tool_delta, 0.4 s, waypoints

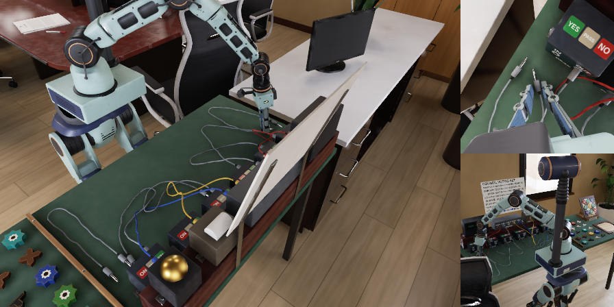R 169 807 1065, 17 99 4, 20 0 -98, 23. Base. Camera 833, 2 67 74, 100 -3 0

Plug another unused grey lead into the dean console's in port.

R500500503499500500477 B500500500
